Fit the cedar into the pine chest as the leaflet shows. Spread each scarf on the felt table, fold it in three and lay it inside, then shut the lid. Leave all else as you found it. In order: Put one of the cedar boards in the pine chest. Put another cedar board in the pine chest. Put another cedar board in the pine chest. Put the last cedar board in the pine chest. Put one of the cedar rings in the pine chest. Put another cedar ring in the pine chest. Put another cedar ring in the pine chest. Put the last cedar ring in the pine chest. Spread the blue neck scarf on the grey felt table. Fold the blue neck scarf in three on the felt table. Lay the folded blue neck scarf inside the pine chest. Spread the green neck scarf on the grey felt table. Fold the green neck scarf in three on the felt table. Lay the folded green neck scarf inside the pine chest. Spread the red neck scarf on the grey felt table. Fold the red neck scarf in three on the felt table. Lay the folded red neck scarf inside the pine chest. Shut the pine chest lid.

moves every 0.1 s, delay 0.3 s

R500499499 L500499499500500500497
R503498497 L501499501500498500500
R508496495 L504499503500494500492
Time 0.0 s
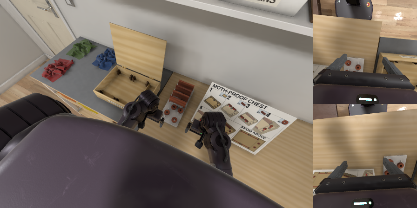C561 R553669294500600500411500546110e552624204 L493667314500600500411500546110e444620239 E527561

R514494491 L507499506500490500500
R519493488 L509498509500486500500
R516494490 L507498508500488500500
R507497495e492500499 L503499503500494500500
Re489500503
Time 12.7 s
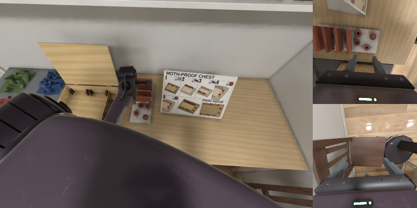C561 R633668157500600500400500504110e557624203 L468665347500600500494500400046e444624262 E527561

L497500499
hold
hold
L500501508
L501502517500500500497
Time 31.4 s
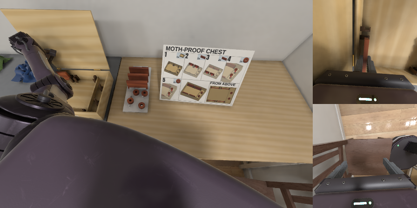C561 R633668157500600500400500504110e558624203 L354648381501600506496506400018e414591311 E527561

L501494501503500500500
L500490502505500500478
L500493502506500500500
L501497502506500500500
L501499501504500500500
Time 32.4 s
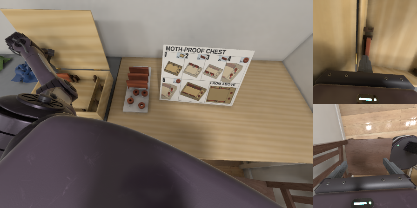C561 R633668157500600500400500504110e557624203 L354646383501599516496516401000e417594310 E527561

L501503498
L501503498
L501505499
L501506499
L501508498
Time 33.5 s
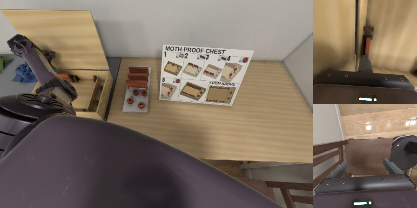C561 R633668157500600500400500504110e557624203 L353648383500599516496516401000e416594310 E527561

L501495497498500500500
L501495497
hold
hold
hold
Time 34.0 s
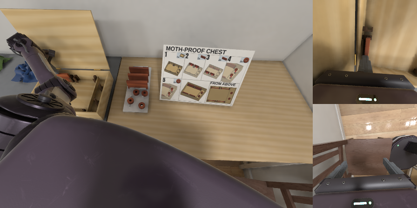C561 R633668157500600500400500504110e558624203 L354647382501599513496513401003e416593310 E527561

L500502499
L500505499
L501506499
L501506499
L501504499
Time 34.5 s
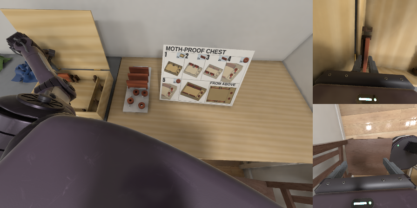C561 R633668157500600500400500504110e558624203 L354647382501599512496512401019e416593310 E527561

L500501499
L500499499
L500499499500500500497
hold
hold
hold
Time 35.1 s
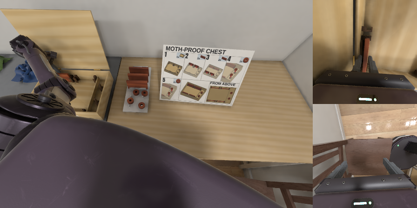C561 R633668157500600500400500504110e557624203 L354650382501599512496512401019e416593310 E527561

L500499499500500500497
hold
L500498499500500500497
hold
L501499499501500500497
L501499499
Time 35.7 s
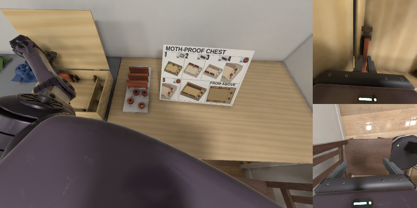C561 R633668157500600500400500504110e557624203 L354650382501599512496512401013e415593310 E527561

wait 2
L500498499
L500497499
hold
L500496499
hold
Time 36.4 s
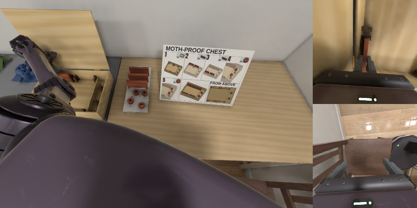C561 R633668157500600500400500504110e558624203 L354650382501599512496512401012e416593310 E527561

hold
hold
L501500500500500501494
L501501500500500501494
L500503499501500500494
L500503499
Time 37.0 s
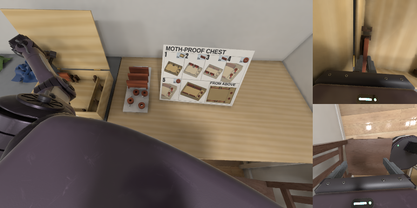C561 R633668157500600500400500504110e558624203 L354649382501599512496512401012e416593310 E527561

L500504500
L501505500
hold
hold
hold
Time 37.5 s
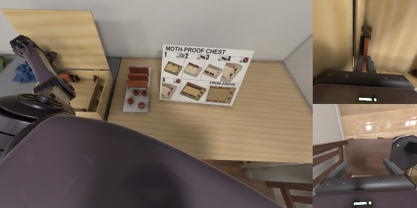C561 R633668157500600500400500504110e557624203 L353650382501599512497512401011e415593311 E527561

hold
L500503500
L500501500
L501500500
L501499500
hold
L500498500
hold
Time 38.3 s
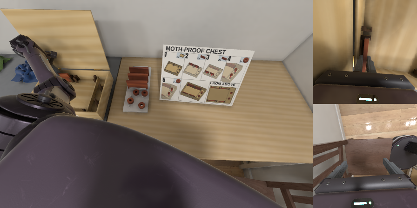C561 R633668157500600500400500504110e558624203 L354650382501599511497511401011e416593310 E527561

hold
L501498500501501500510
L501498500501501500507
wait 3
L500499500501500500500
hold
hold
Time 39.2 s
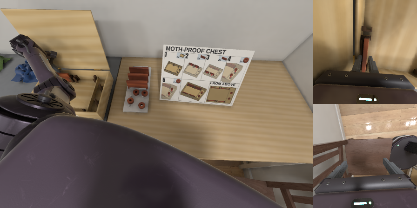C561 R633668157500600500400500504110e558624203 L354650382501599511496511401021e416593310 E527561

hold
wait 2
L501494498
L501489498
L503484497
L507481496500500500510
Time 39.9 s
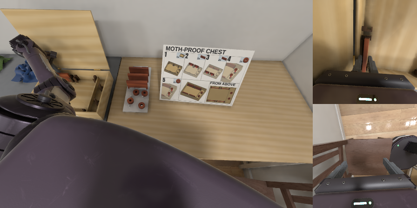C561 R633668157500600500400500504110e557624203 L354650382501599512496512401018e416593310 E527561

L522480492501500500500
L537480489503500500514
R501501499 L546484488
L549488489501500499500
L551494492
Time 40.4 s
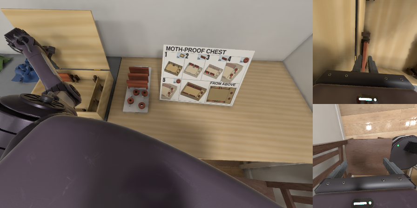C561 R633668157500600500400500504110e558624203 L360641380501599514496514401020e419598308 E527561

L552498494
L552500495500500500500
L552500495
L552500495
L552500495e516511485
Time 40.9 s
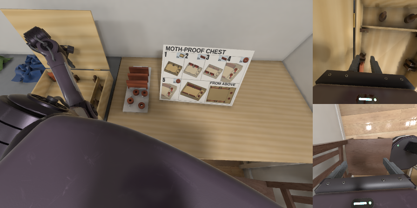C561 R633668157500600500400500504110e557624203 L387636376501599516496516401032e431612298 E527561

L552500495
L552499495
L551500495
L550500496
L549500499
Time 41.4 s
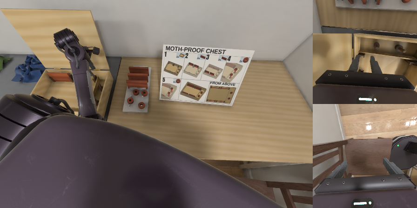C561 R633668157500600500400500504110e557624203 L416636374500599516496516401032e439618288 E527561

L548499505499501499500
L546500513497501499500
L544500521495500500500
L542499525495500500500
L542499526495500500500
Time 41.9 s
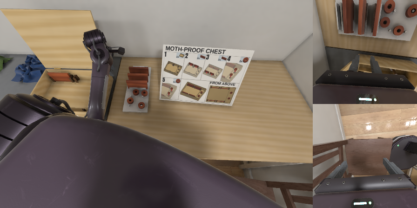C561 R633668157500600500400500504110e557624203 L446636376501599514495514401032e443619288 E527561

L542499526495500499500
L539501525495500499500
L528508519497500500500
L515515511498500500500
L505516505
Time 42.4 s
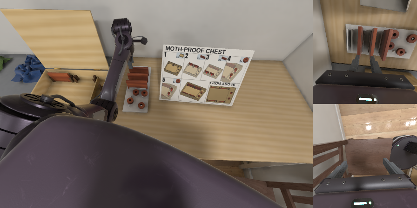C561 R633668157500600500400500504110e557624203 L467637388500600504496504400032e450613302 E527561

L500513502500500499500
L499507501
hold
hold
hold
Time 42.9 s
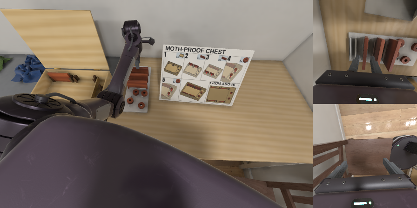C561 R633668157500600500400500504110e557624203 L473644393500600500496500400032e456609308 E527561

L499500499
hold
L498500499
L498500499
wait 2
L499507500
L499514500
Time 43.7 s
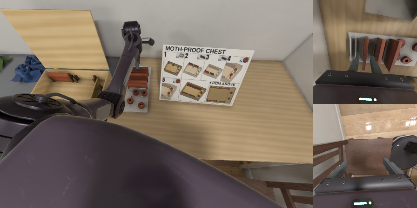C561 R633668157500600500400500504110e557624203 L472644393500600501496501400032e456609307 E527561

L499516499
L499515499
L499509499
hold
hold
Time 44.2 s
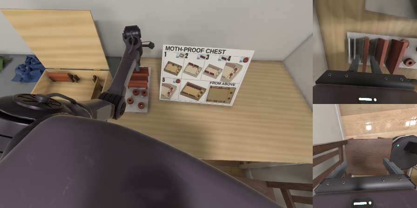C561 R633668157500600500400500504110e557624203 L472650393500600501496501400032e457609306 E527561

L499499499500500500468
hold
hold
hold
hold
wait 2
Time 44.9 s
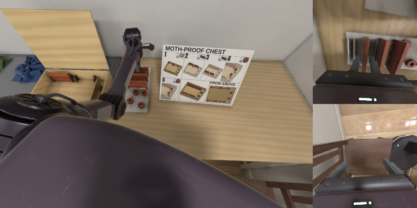C561 R633668157500600500400500504110e557624203 L472651393500600500496500400021e457610306 E527561

hold
hold
hold
L500499500
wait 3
L499493499
L499486499
L499479499
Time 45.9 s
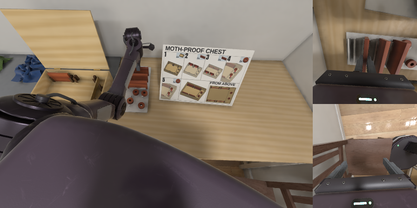C561 R633668157500600500400500504110e557624203 L472651393500600500496500400011e458610306 E527561

L499473498
L498468497502500500500
L497465495504500500500
L494467489507500499500
L490471483509500499500
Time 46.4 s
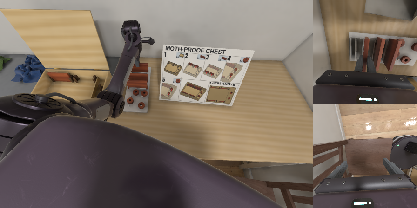C561 R633668157500600500400500504110e557624203 L472641393500600501496501400011e456609307 E527561

L483482475508500500500
L477492469506500500500
L474498467506500499500
L472500469505500500500
L468501476503500500500
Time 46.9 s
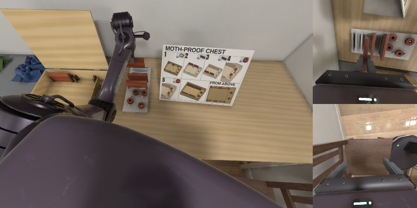C561 R633668157500600500400500504110e557624203 L467627384501599515496515401011e448613301 E527561

L463501484502500500500
L458501492
L455501497
L454501499
L455500499
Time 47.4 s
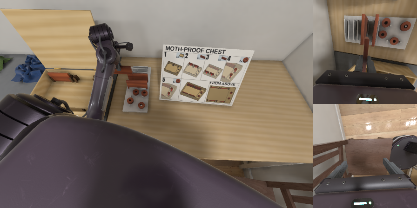C561 R633668157500600500400500504110e557624203 L450627372502597523496523403011e440620285 E527561

L455500501499500501500
L455500502498500501500
L455500504497500500500
L455499506497500500500
L456499506496500501500
